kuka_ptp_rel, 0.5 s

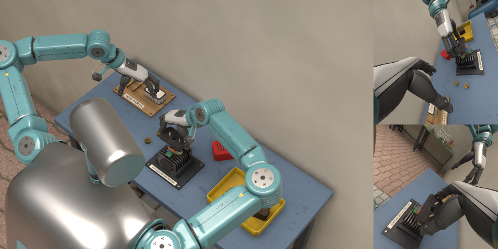R joints 114 21 -94 97 115 -52 -19, 456 52 151, -5 3 -100, 0 100 3, 87, tips 15 -4 124, 21 99 126, 4 98 125. L joints 138 67 -111 117 109 -58 -3, 480 232 203, 0 0 -100, -64 77 0, 94, tips 15 8 124, 21 -101 126, 4 -101 125. Torso joints 210. Base. Camera -411 -739 1680, 48 41 -78, 66 -75 1

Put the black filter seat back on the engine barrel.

R: PTP_REL {A1 1.42, A2 -0.04, A3 -0.20, A4 -0.13, A5 1.33, A6 -0.19, A7 -0.14}
R: GRIP(94.6)
R: SET_thumb({thumb_x -0.2, thumb_y -7.2, thumb_z -0.4})
R: SET_index({index_x 0.0, index_y 5.0, index_z -1.0})
R: SET_middle({middle_x 0.0, middle_y 7.9, middle_z -0.3})
L: PTP_REL {A1 -9.03, A2 -11.63, A3 -8.36, A4 -1.04, A5 -13.31, A6 16.82, A7 10.26}
L: GRIP(51.4)
L: SET_thumb({thumb_x 0.2, thumb_y -17.9, thumb_z -0.4})
L: SET_index({index_x -0.1, index_y 15.9, index_z -0.5})
L: SET_middle({middle_x 0.1, middle_y 17.0, middle_z 0.0})
SET_torso({t1 -1.4})
